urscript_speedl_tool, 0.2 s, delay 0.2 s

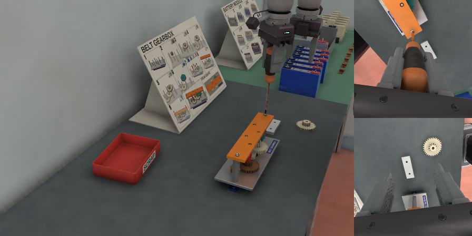R 398 460 1291, -1 100 1, 89 1 -45, 60. L 270 428 1119, 0 100 0, -37 0 93, 30. Base. Camera 1541, 1 47 88, 100 -2 0

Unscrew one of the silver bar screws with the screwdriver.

speedl(in_tool([0.000, 0.000, 0.000, 0.00, 0.00, 0.00]), a=5) # right
rq_move(91) # right
speedl(in_tool([-0.001, -0.002, 0.000, 0.00, 0.00, -2.14]), a=5) # left
rq_move(199) # left
set_base([0.000, 0.000, 0.00])
